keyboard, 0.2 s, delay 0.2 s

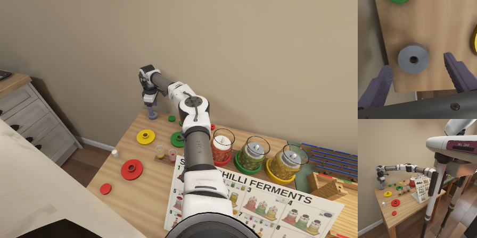R -144 597 646, -1 100 0, -15 0 -99, 74. Base. Camera 672, 0 73 69, 100 0 0

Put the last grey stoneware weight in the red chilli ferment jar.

> a2 f2 w1
